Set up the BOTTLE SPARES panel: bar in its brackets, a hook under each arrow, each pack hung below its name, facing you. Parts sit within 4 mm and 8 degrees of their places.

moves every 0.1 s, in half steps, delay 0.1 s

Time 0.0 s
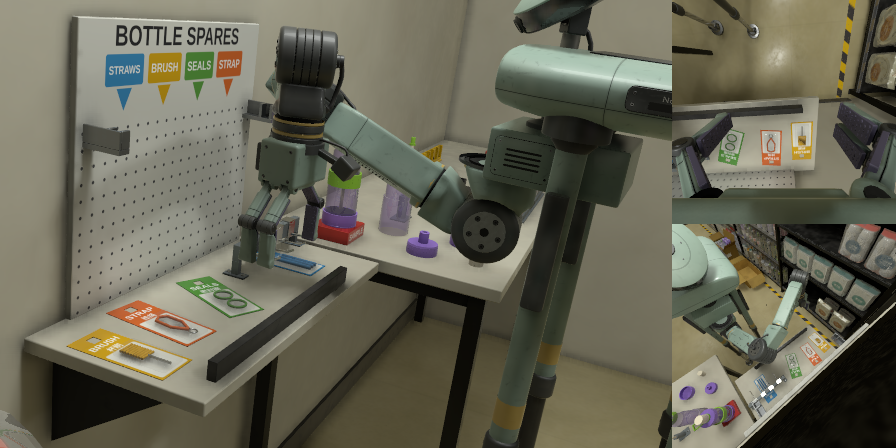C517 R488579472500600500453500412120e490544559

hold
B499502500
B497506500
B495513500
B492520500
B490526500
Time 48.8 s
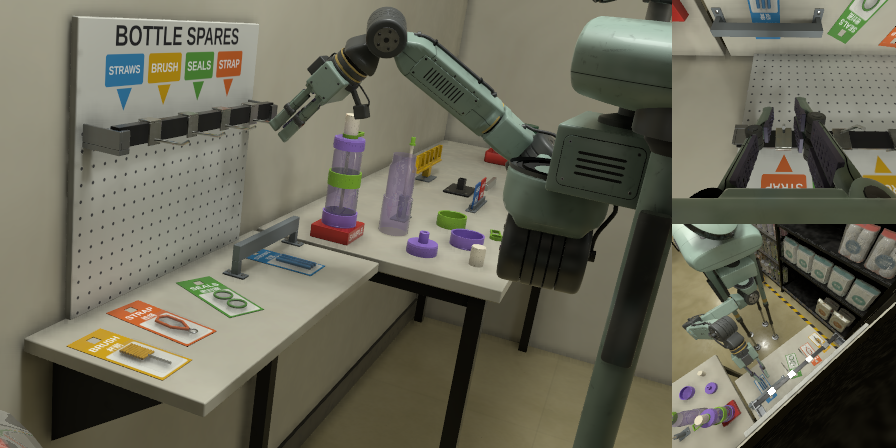C517 R488557577440576527460501409026e601559564

B438496500
B441496500
B447496500
B459497500
B473498500
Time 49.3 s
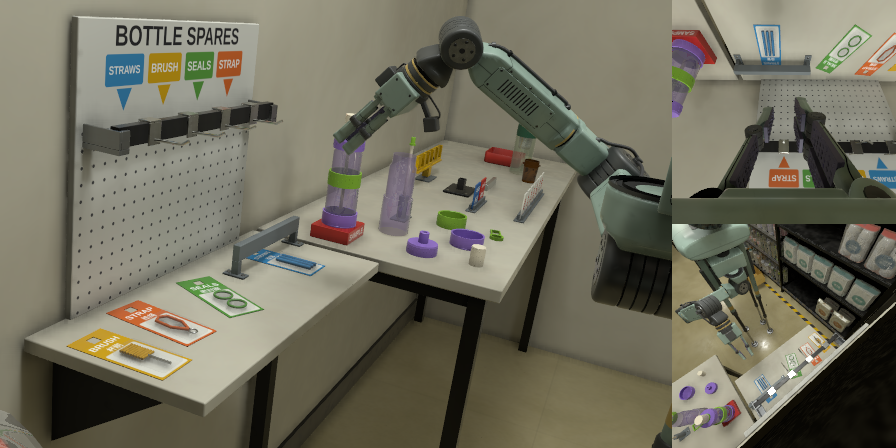C517 R515557565440575527460501409026e627559552

B489499500
hold
hold
hold
hold
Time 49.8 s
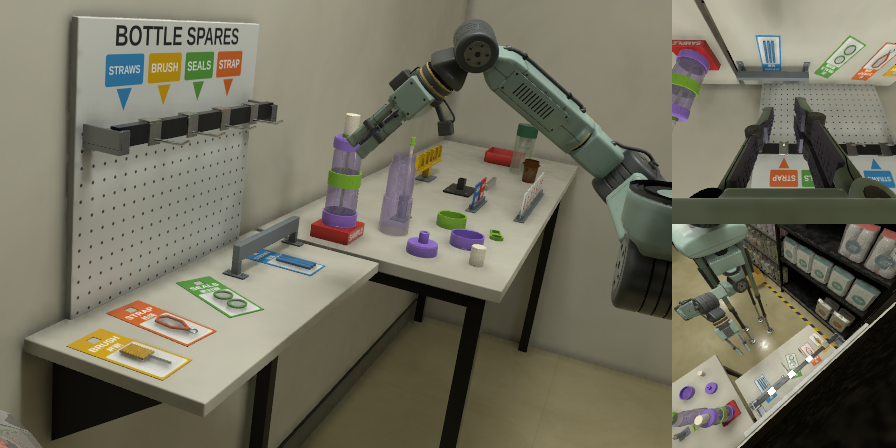C517 R517557564440575527460501408026e630559551

hold
hold
R496514506498500494534
R488534513496500489500
R477566525491500480500
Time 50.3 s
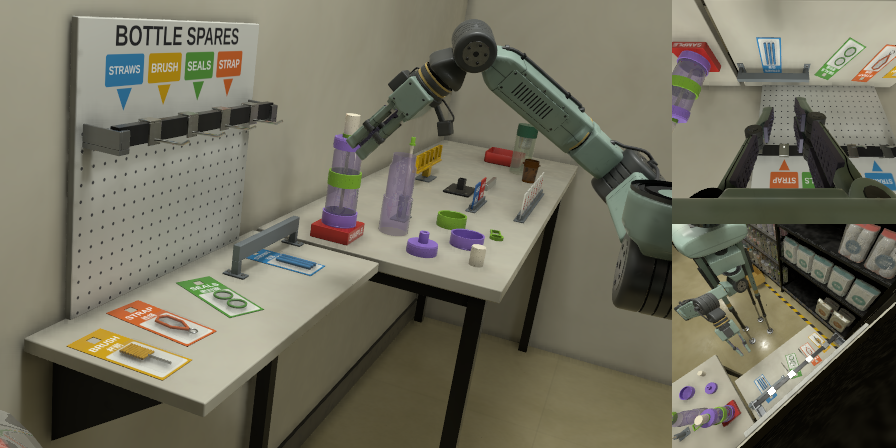C517 R516559565442577526460501408027e629559551

R470590534488500473500e450504510
R465606543486500467500e431502510
R461610546484500463500e420500508
R461614544484500463500e408508506
R461614544484502463500e400512500
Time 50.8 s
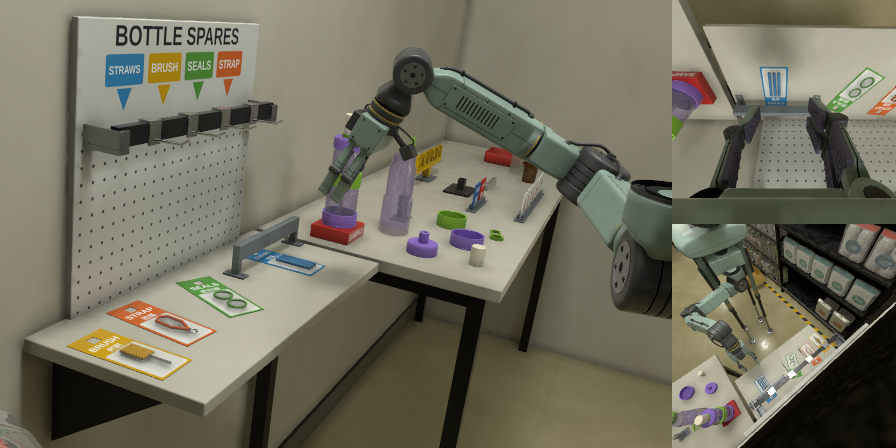C517 R507587576468594514460500408060e610561553

R465610543485502465500e396516495
R468598540488500468500e402516489
R475574530492500477500e421512488
R482550520495500485500
R491522510
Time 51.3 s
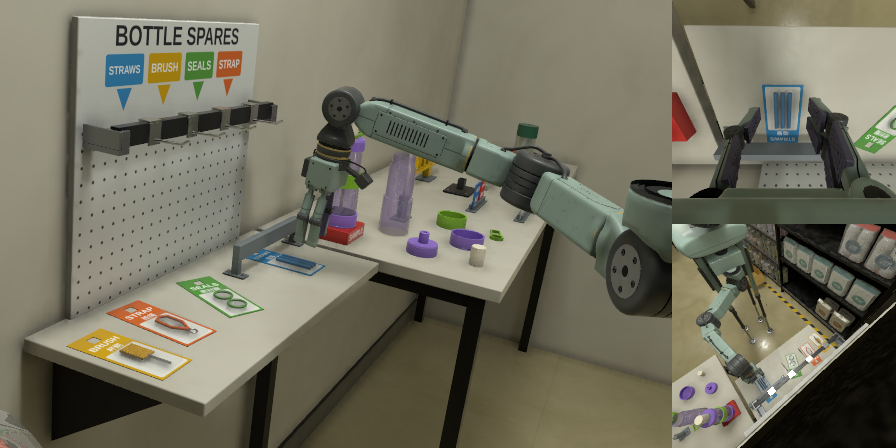C517 R500608584491600503460499408060e590564552

R497506503501500497500
hold
hold
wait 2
R500498500
hold
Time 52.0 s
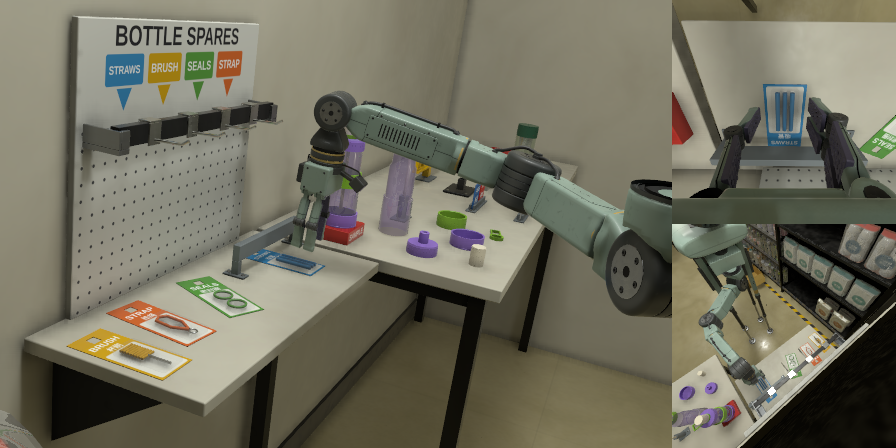C517 R499610585494600503460500408060e586564551

hold
hold
R492514503
R485528505
R482540504
R484542504
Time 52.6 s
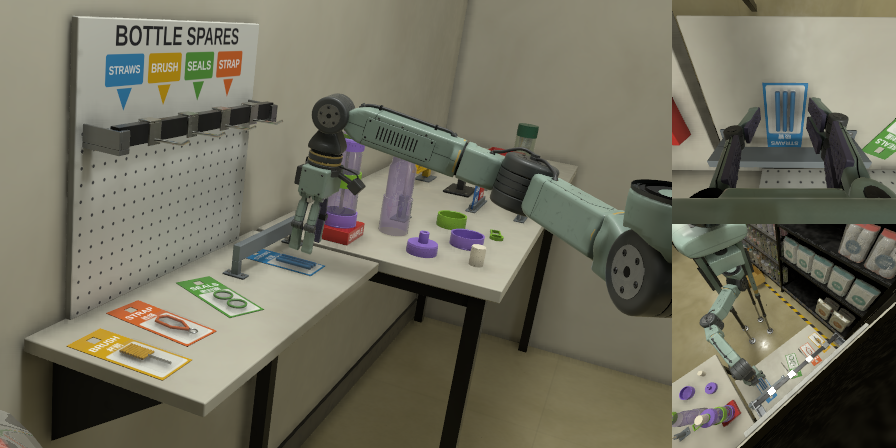C517 R498612586494600503460500408060e584566551

R491538503
R494532502500500500480
R498518501
hold
R500500500
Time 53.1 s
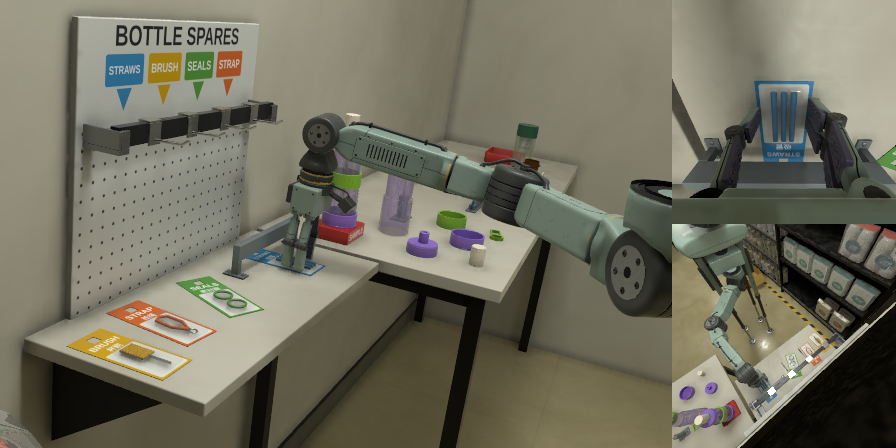C517 R495621586494600503460500408055e582570550

hold
hold
R502498499
R508490497500502500496
R519482493e524488508
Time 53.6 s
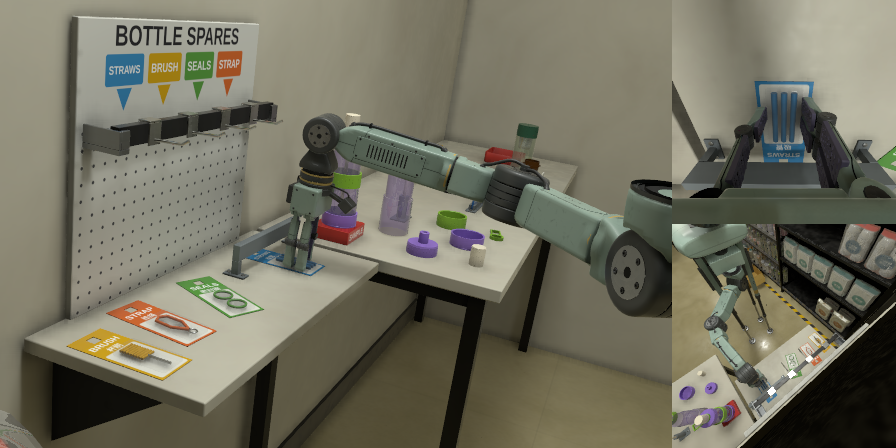C517 R495621586494600503460500408043e582570550

R550482480500500500500e561492516
R576488468501500502500e595502521
R577490461503500508500e611512517
R560484459506500517500
R534472447512498534500
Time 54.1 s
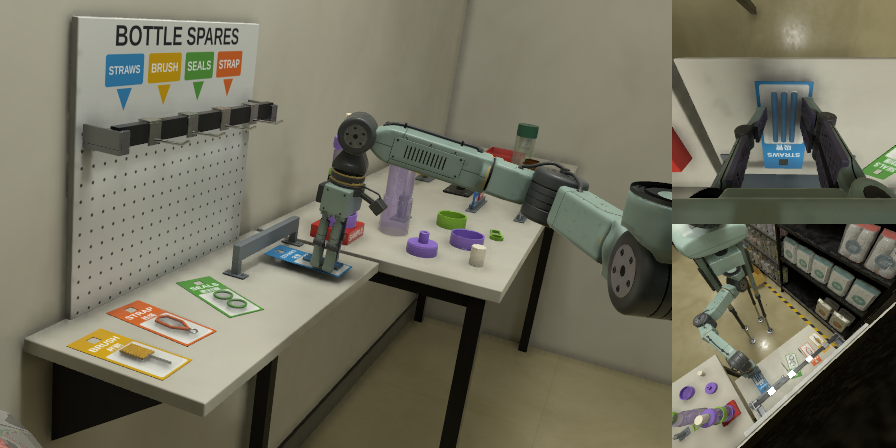C517 R511617578488599507459501409043e605571554

R509460431518498549500
R488456409522500554500e598538488
R471454391522500554500
R458456385520498548500
R452462387518498544500
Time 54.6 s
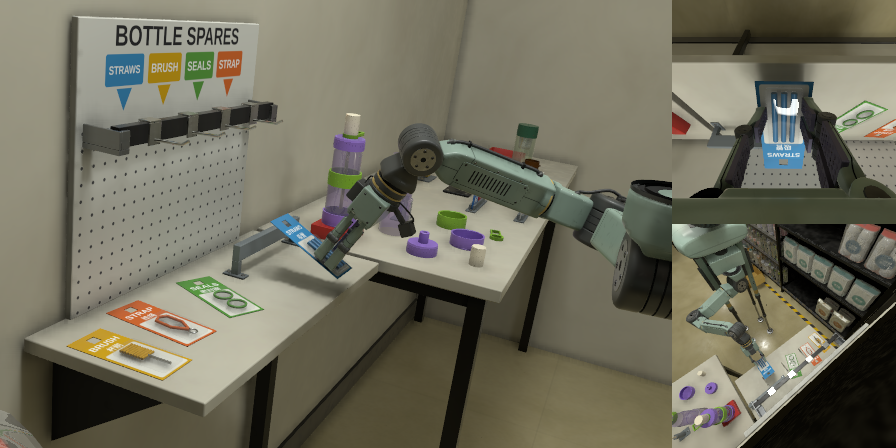C517 R509607557450583523459501409043e625578552

R445462390518498543500e478538497
R441462392518500543500e458536501
R436464394518500543500e436538500
R431466399517498541500e418542496
R423462405518498543500e404542493
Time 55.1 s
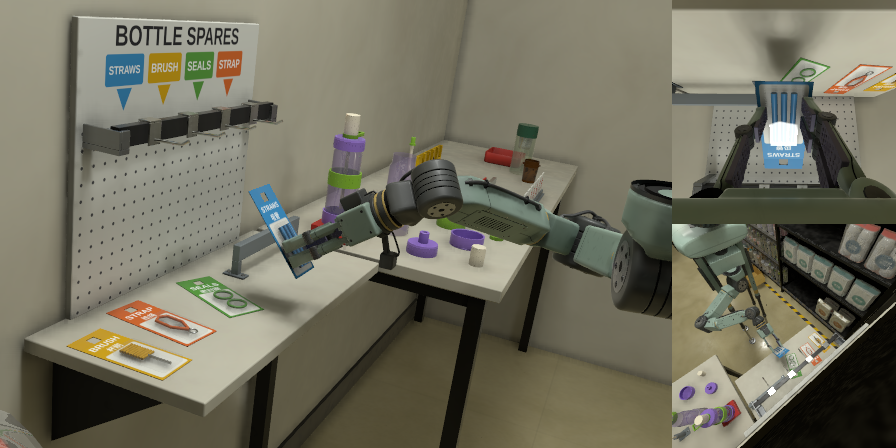C517 R492596527422551535459500409043e613591551

R414460410518500544500e391544487
R405460422522500547500e389544477
R401460438522500549500e399544469
R396460461522500549500e416542467
R402466483522500547500e433536467
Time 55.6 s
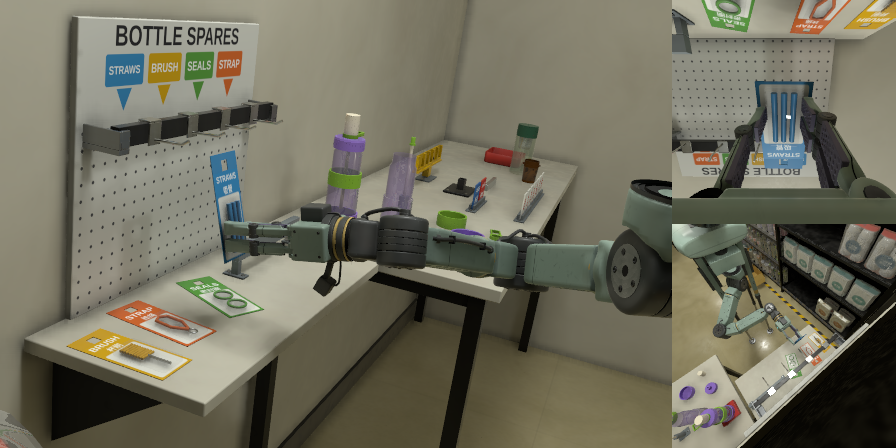C517 R470586509409513540460499409043e591599547

R427476499517500534500
R455486504512498521500
R479494508506500511500
hold
hold
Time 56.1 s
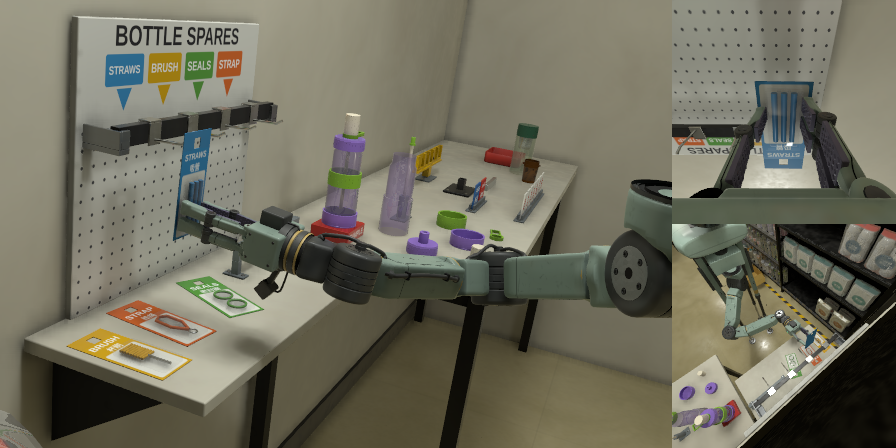C517 R456582508409488540460500409043e580605541

hold
hold
hold
R499498503
hold
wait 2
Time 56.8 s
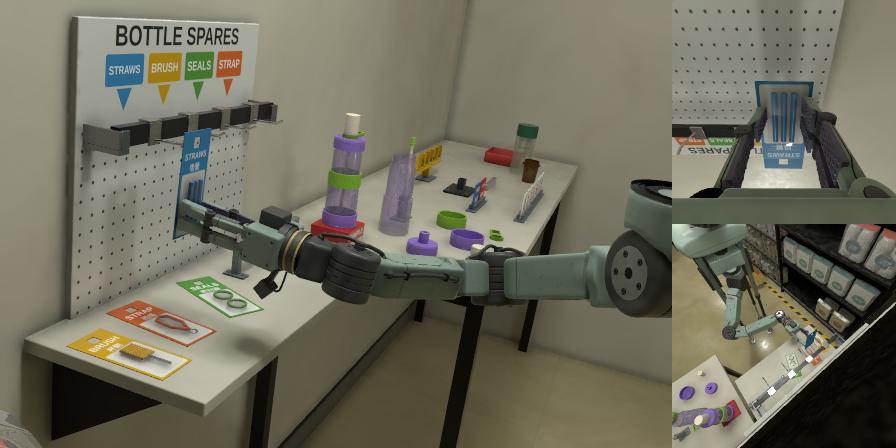C517 R456582509409489540459500409043e580605541

R489504506
R477506513
R468510516
R463512516e484492497
R464512513502498499500e484492497
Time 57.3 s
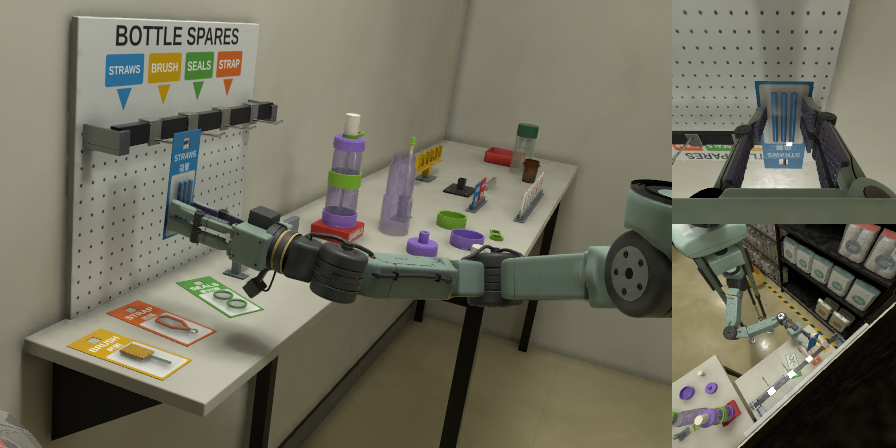C517 R450584512409488540459500409043e577605540

R471510513e489496498
R484508508
R494502502
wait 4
R501500497
hold
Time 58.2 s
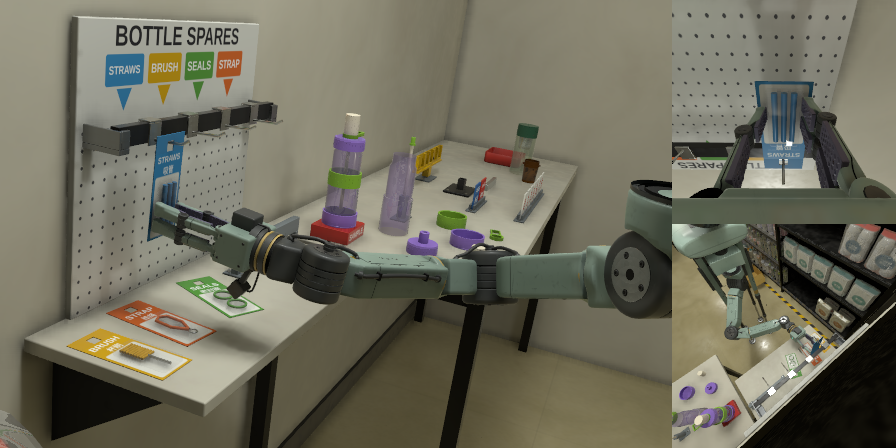C517 R446585513409489540460501408043e575605540

hold
hold
R500500500500500500510
R500500500500500500507
hold
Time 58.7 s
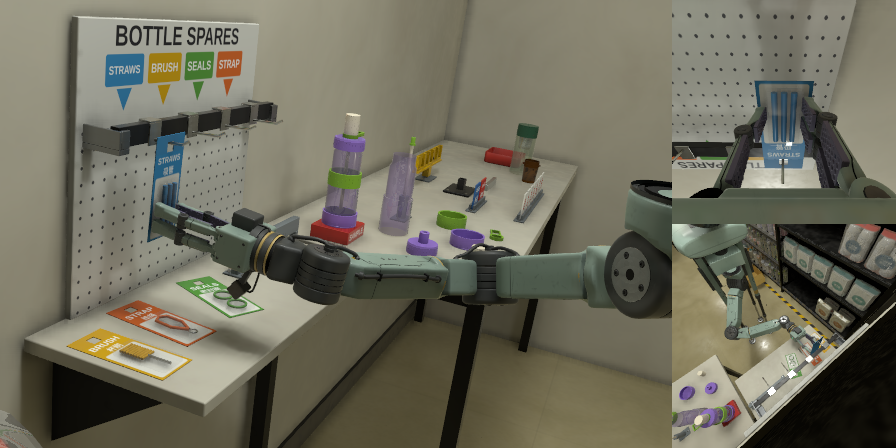C517 R446585513409489540460501408049e575605540

hold
R509500497500500500510
R527500488
R542504476498500494500e517502506
R553510466493500486500e513494506
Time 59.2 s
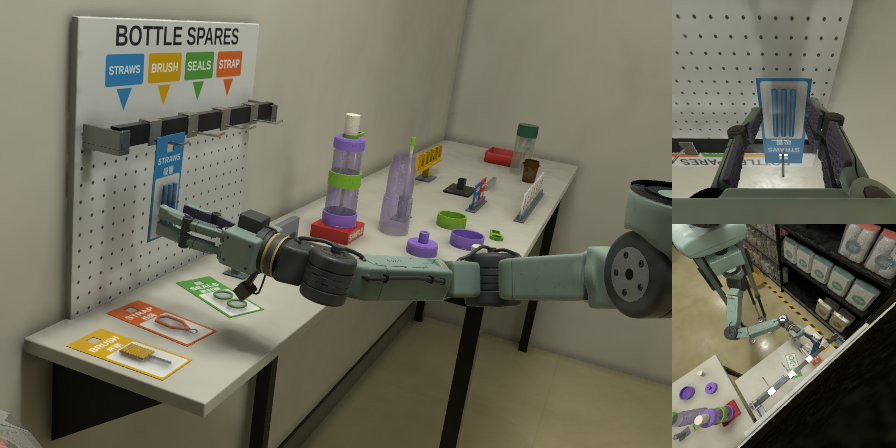C517 R450585511409489540460501408058e577606540

R541516460487502471500e491480505
R516526456479502454500e459464498
R495534453475500443500e435454490
R489538453474500439500e422450479
R488538451473500438500e419454472
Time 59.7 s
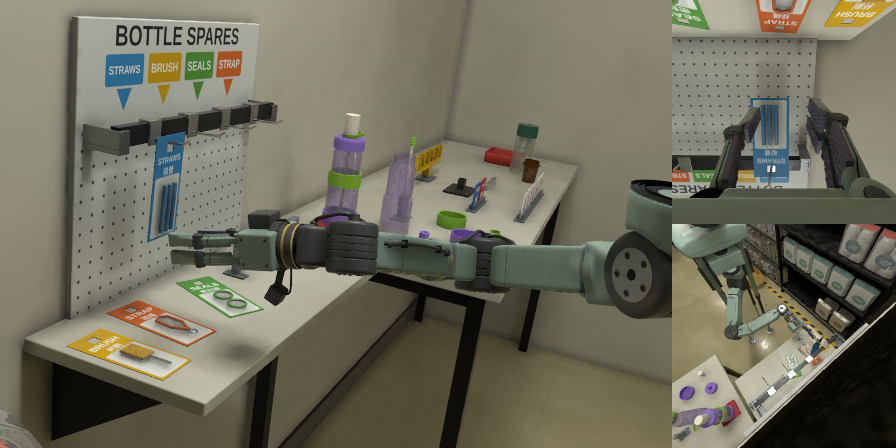C517 R455592501412527539460500408060e572600540

R489538453473500438500e419456464
R491538452472500436500e420460457
R492536450472500436500e422466450
R492536450471500438500e424466443
R492538450471500438500e429466441
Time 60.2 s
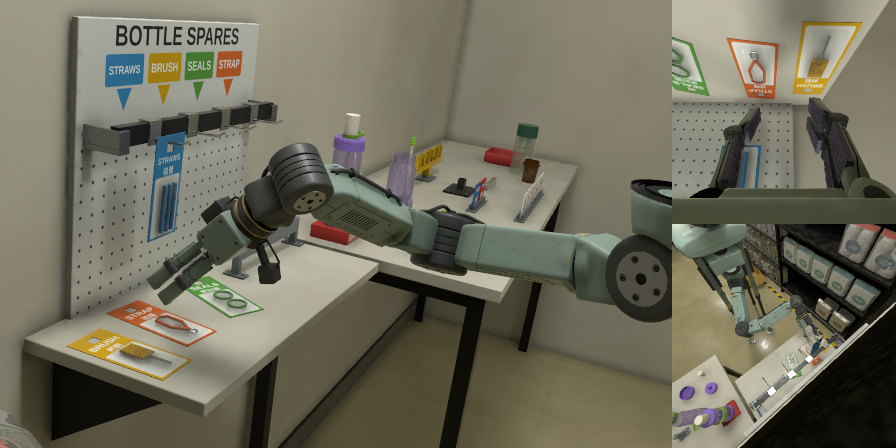C517 R452601488442577526460501408060e551589531

R493536451474500439500e434446443
R495534451474500439500e442426447
R496526461478502451500e452428451
R497516474483502466500e466456459
R497510486491500480500e479482471
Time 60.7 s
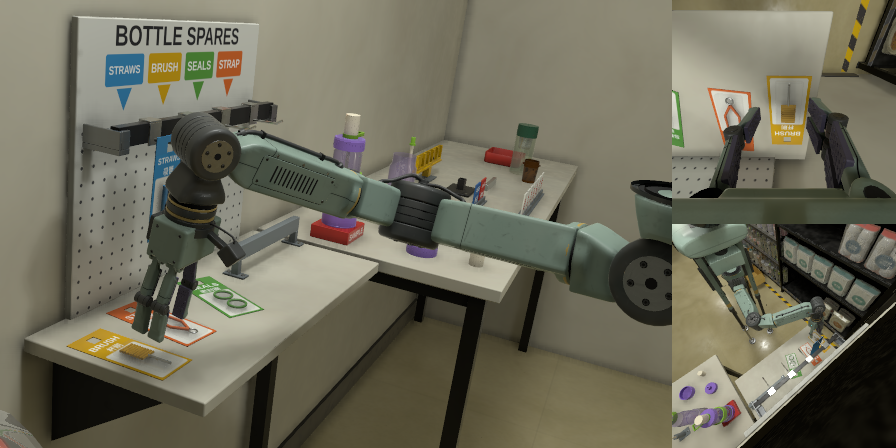C517 R451610476490599505460501409060e534573514

R498504494495500491500e491496486
hold
hold
hold
hold
R497514503
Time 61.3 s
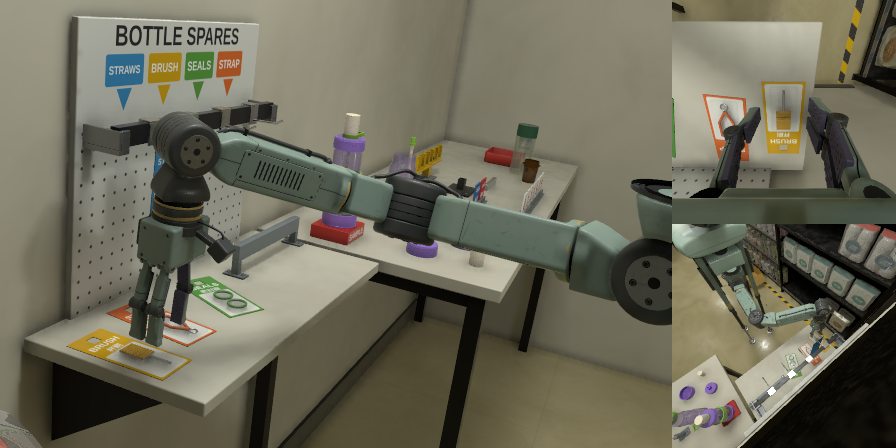C517 R450610475494600503460500409060e533572513

R491530505
R488542507
R489542506
R493538505
R496530501500500500480
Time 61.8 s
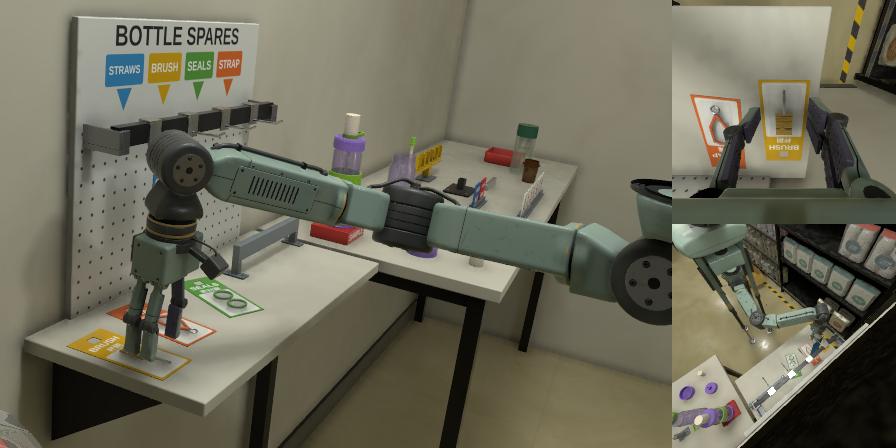C517 R448618477494600503460500409060e532577512

R498516501
hold
hold
hold
hold
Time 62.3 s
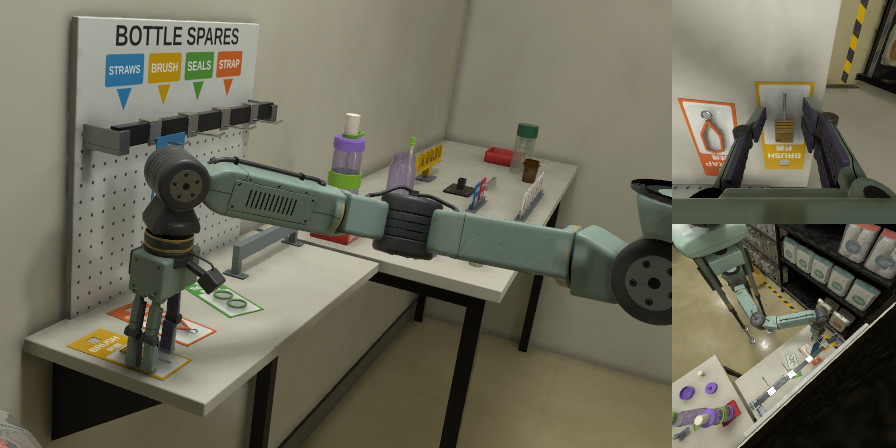C517 R448621477494600503460500409044e533578512

R500498500
R504486499501500504496
R510472498505500507500e511484517
R526464501509500520500
R544464503515500535500
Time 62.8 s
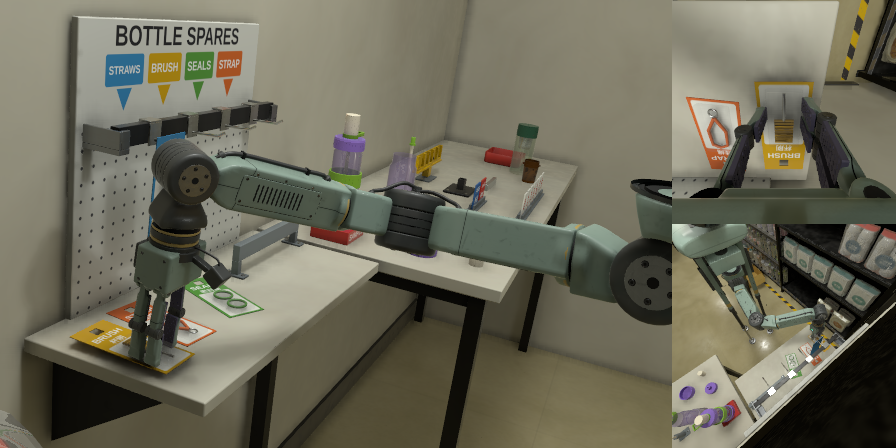C517 R450617477487599507460501409043e535576516

R561462520520500548500
R569454539524500553500e592504594
R573448561525500557500e606500593
R569448577525500557500e620502588
R557448592525500557500e629506579
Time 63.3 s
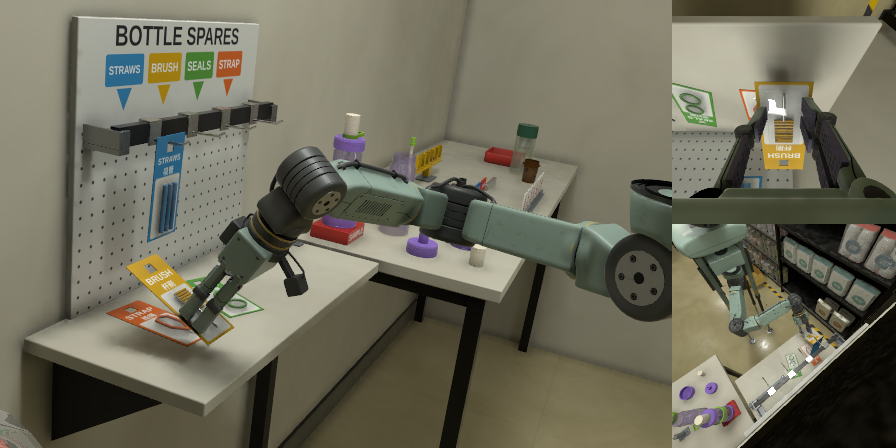C517 R466606486447581524459500409043e554578535

R549448604525500557500e642516569
R535446608528500558500e646530555
R521446609528500558500e639538537
R503448607526500561500e623552517
R486450601526500559500e599564502
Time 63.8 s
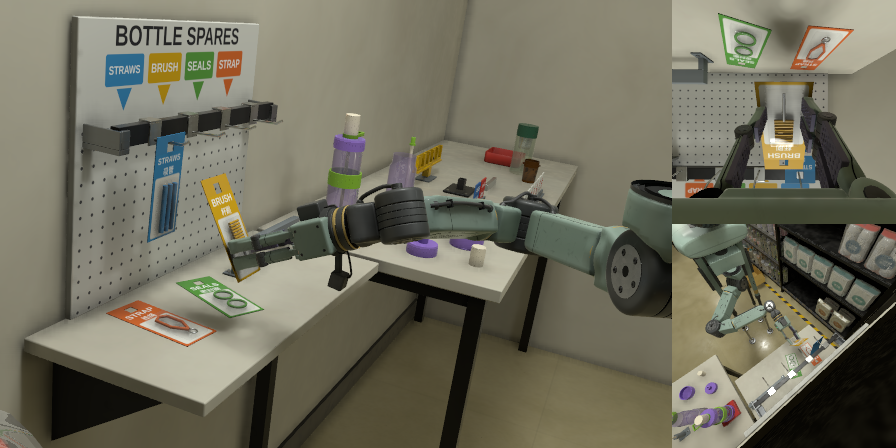C517 R476592513415537538460500409043e589583551

R468454586525500557500e560574489
R455462570523500551500e522578479
R457474546518500538500e499564479
R471486526511500524500
R484494510506500511500
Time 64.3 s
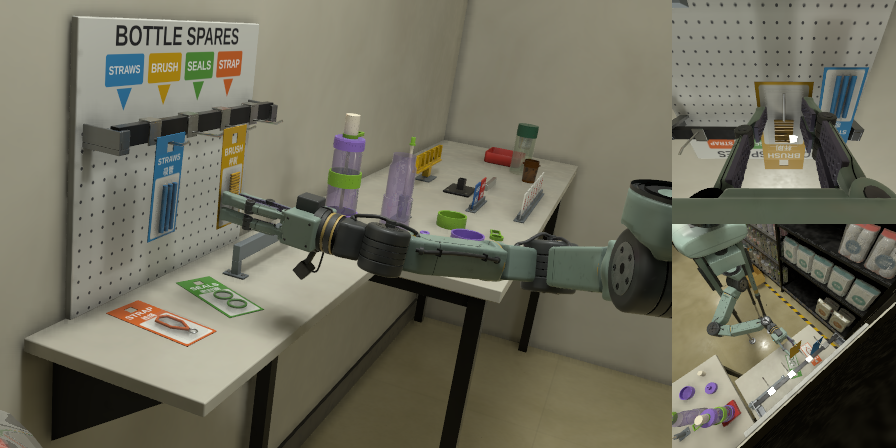C517 R468582531409492540460500408043e603599548

hold
hold
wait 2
R491502503
R481502507
R474506510
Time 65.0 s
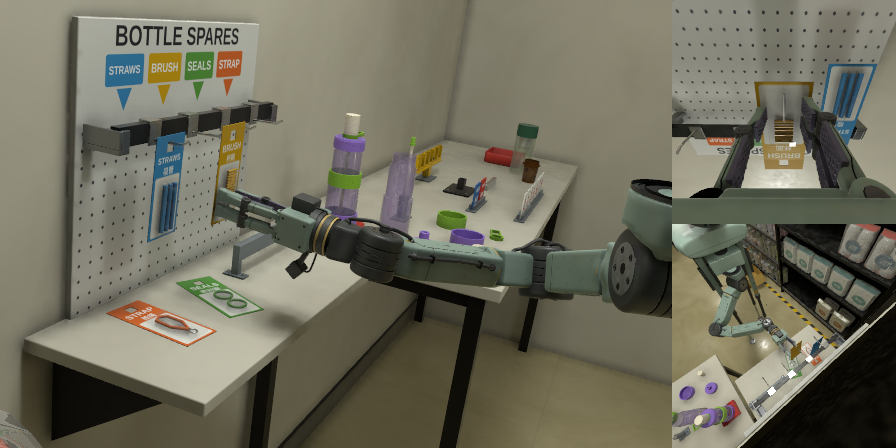C517 R466582532409489540460501409043e602602547

R472508510
R470510511e478500497
R471510513e480498499
R474510511e482500498
R480508509e486502497
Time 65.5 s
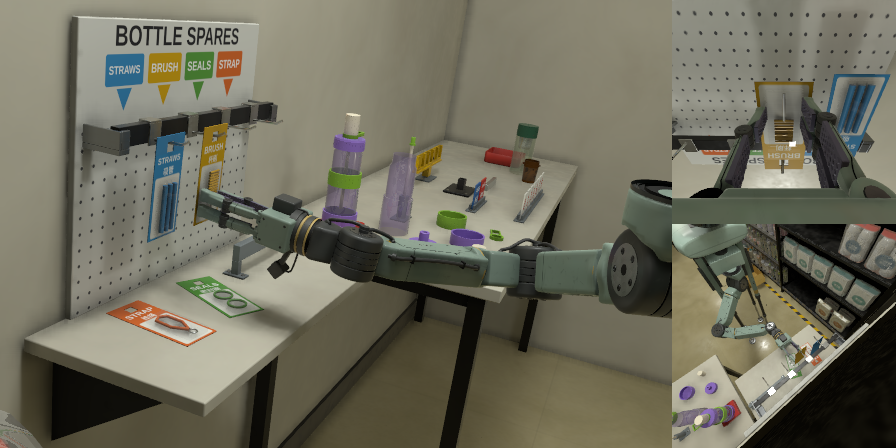C517 R458584535409489540460501409043e596603547

R487506505e490502497
Re497500499
hold
hold
R500500500498500501510
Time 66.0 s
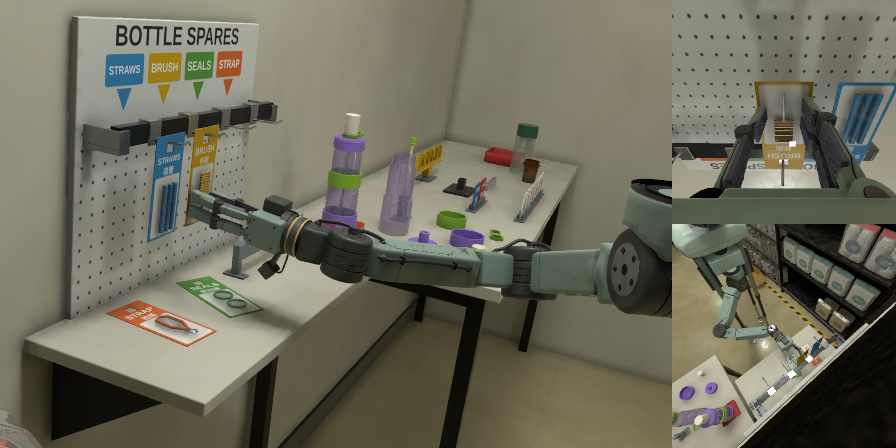C517 R455585536409489540460501408043e594603546

R500500500498500501507
R500500500500500500500
hold
R504500499500500500510
R516500492
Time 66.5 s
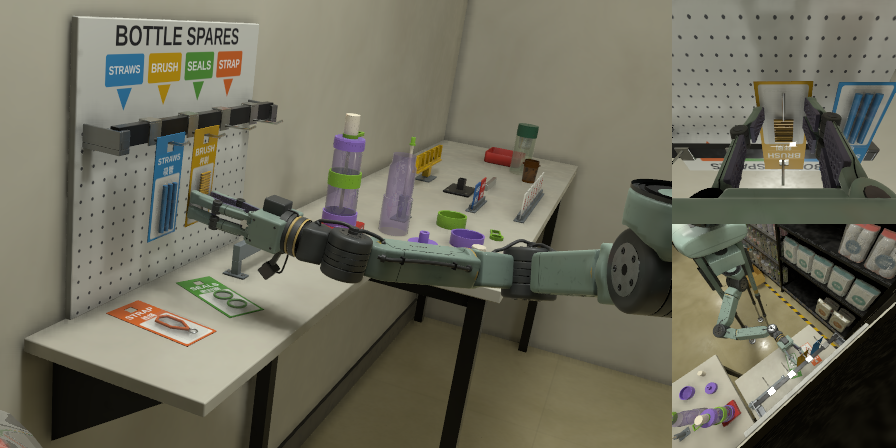C517 R456585536409489540460500408051e594603546

R534500483499500498500
R548504474497500491500e531488510
R549510465491500482500e523470515
R526522461484502468500e490442519
R499532458477504453500e451422518
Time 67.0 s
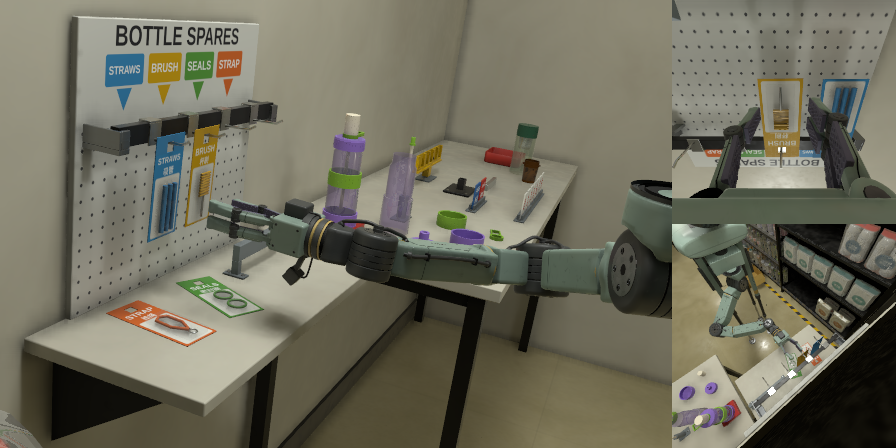C517 R465587530409499540460500409060e600601548

R484536457473504444500e425412510
R482538456470504441500e420416504
R482536456469504439500e411422490
R484538457470504441500e415438482
R485538454469504439500e411448473
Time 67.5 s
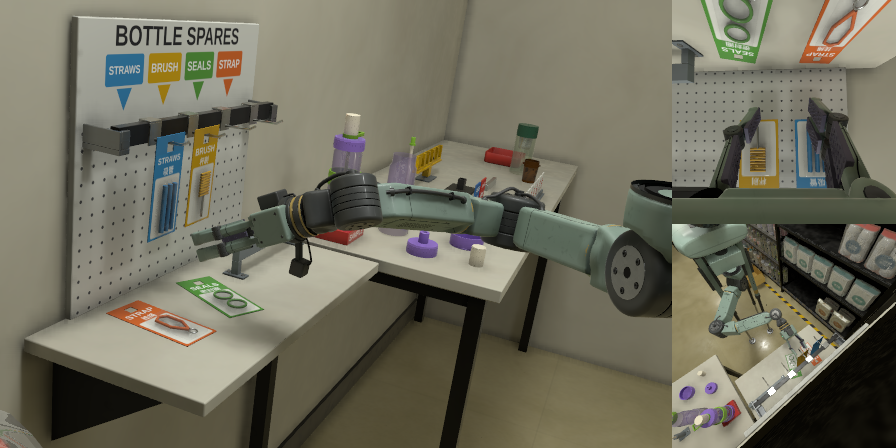C517 R461597518425556536455498411060e578578548

R485538454469504439500e410462465
R485534454470504441500e412470458
R485536454470504441500e409474448
R485536454471504443500
R487530460473504448500
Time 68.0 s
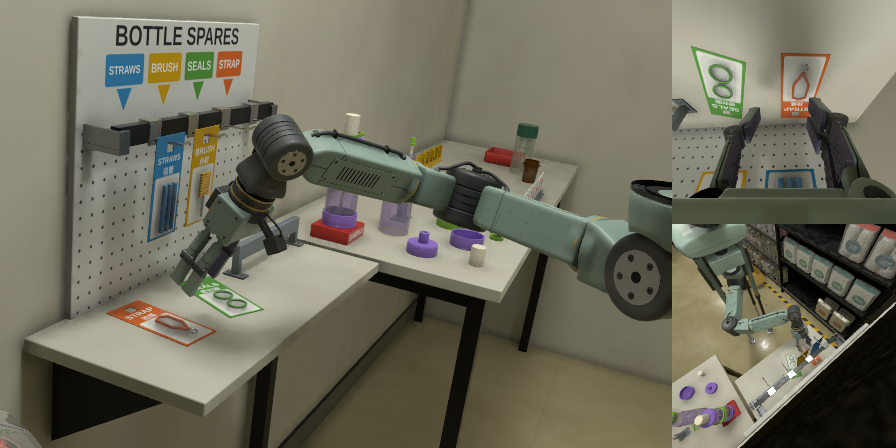C517 R457606506467593518451499413060e555571536

R491522469479502461500
R494516479487502475500
R497508491493500488500
R499502498
hold
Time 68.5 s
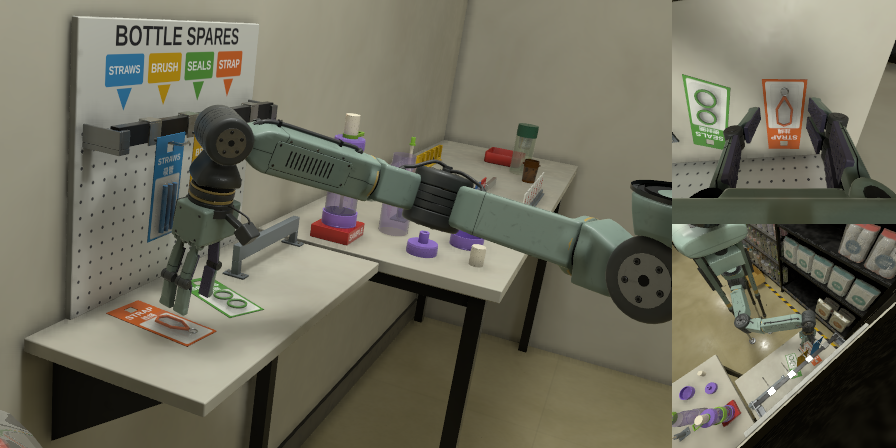C517 R455610501488599507451500413060e545570528

hold
hold
hold
R495514504
R491528505
R489540506
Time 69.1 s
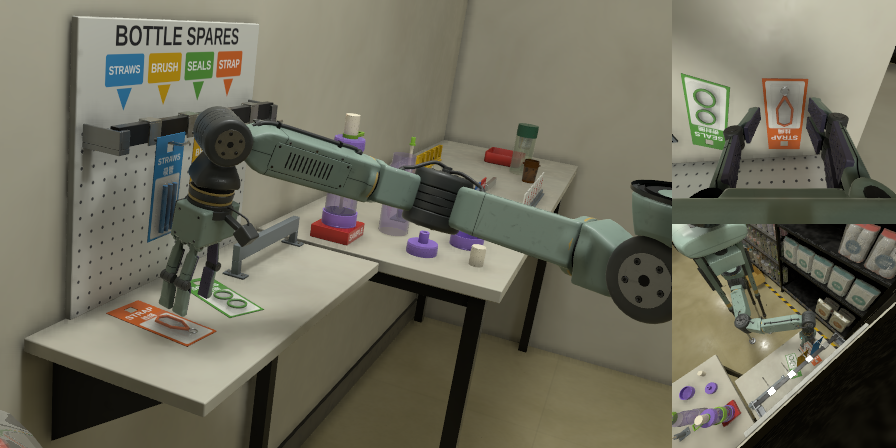C517 R455612502488599507451500413060e545571528

R489540504e499512498
R492538503
R496530501500502500480
R500518500
hold
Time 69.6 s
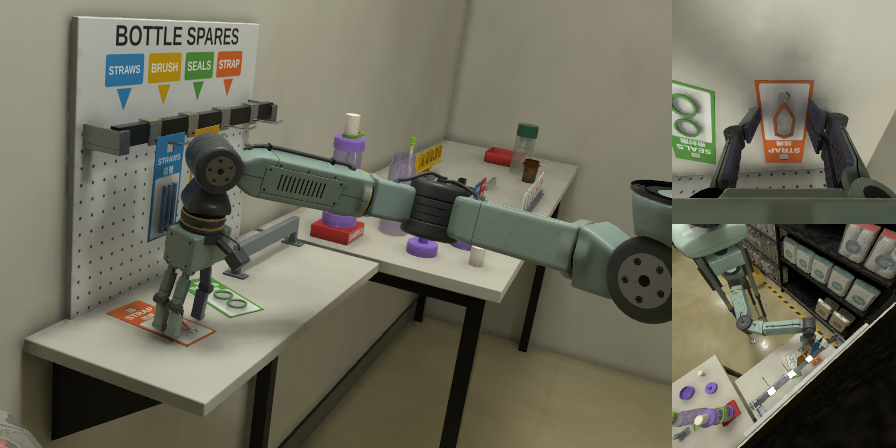C517 R453621503488599507450500413058e545575527

hold
hold
hold
R500498500
R504486501501500504496
R513472500505500507500
